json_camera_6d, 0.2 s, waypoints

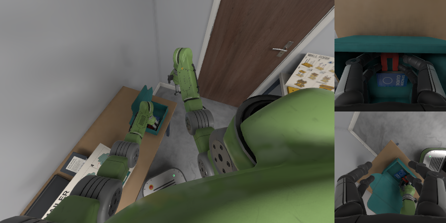R 51 -163 785, -9 35 93, 40 87 -29, 80, tips 19 -48 147, 18 48 146, -18 48 146, -18 -48 146. L -128 111 930, -1 52 85, -93 -32 19, 37, tips 18 25 147, 18 -28 147, -18 -27 146, -18 26 146. Base. Camera 867, 0 -53 -85
{"right": {"position": [0.051, -0.163, 0.785], "rotation": [0.913, -0.347, 0.217, 0.400, 0.869, -0.292], "gripper": 0.080, "thumb": [0.019, -0.048, 0.147], "index": [0.018, 0.048, 0.146], "middle": [-0.018, 0.048, 0.146], "ring": [-0.018, -0.048, 0.146]}, "left": {"position": [-0.128, 0.111, 0.930], "rotation": [-0.370, 0.790, -0.488, -0.929, -0.317, 0.190], "gripper": 0.037, "thumb": [0.018, 0.025, 0.147], "index": [0.018, -0.028, 0.147], "middle": [-0.018, -0.027, 0.146], "ring": [-0.018, 0.026, 0.146]}, "base": [0.000, 0.000, 0.000]}

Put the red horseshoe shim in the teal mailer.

{"right": {"position": [0.050, -0.163, 0.785], "rotation": [0.913, -0.346, 0.218, 0.399, 0.869, -0.293], "gripper": 0.079, "thumb": [0.019, -0.047, 0.147], "index": [0.018, 0.048, 0.146], "middle": [-0.018, 0.048, 0.146], "ring": [-0.018, -0.047, 0.147]}, "left": {"position": [-0.128, 0.111, 0.930], "rotation": [-0.370, 0.790, -0.488, -0.929, -0.317, 0.190], "gripper": 0.045, "thumb": [0.018, 0.029, 0.147], "index": [0.018, -0.033, 0.147], "middle": [-0.018, -0.031, 0.147], "ring": [-0.018, 0.030, 0.147]}, "base": [0.000, 0.000, 0.000]}
